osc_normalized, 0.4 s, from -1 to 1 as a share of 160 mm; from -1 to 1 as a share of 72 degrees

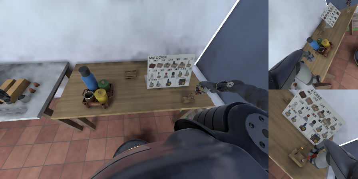R 273 -647 136, 0 0 -100, 99 -14 0, 2, tips 15 37 124, 24 53 125, 6 56 125, -10 40 61, -21 40 56. L 455 389 401, 0 -1 -100, -64 77 -1, 56, tips 15 -11 125, 24 -82 125, 6 -82 125, -10 -40 66, -21 -40 59. Base. Head -24 54. Camera 117 -30 713, 54 -24 -81, -41 -91 0

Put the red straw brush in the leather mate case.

[0.000, 0.000, 0.069, 0.000, 0.000, 0.000, 1.00, 0.000, 0.000, 0.000, 0.000, 0.000, 0.000, 0.000, 0.000, 0.000, 0.001, 0.005, -0.023, -0.004, -0.001, -0.014, 0.000, 0.000, 0.000, 0.000, 0.000, 0.000, -0.17, 0.000, 0.000, 0.000, 0.000, 0.000, 0.000, 0.000, 0.000, 0.000, 0.000, 0.000, 0.000, 0.000, 0.000, 0.000, 0.000, 0.000, 0.000, 0.000, 0.000]
